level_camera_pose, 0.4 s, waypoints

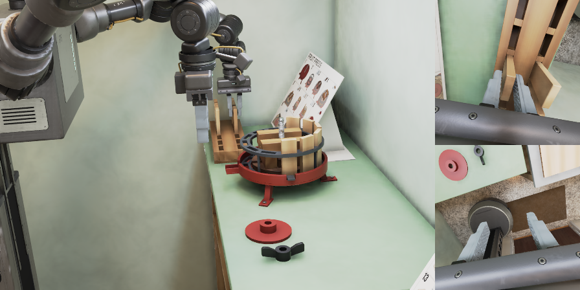R -47 346 1049, 0 100 0, 0 0 -100, 60. L 28 569 1900, 0 100 0, -100 0 -5, 19. Base. Camera 676, -2 34 94, 100 6 0
R488586512500600500500500400060 L507642725500600500400500495019 B500500500

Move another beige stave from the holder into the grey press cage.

L507641725500600500400500495000
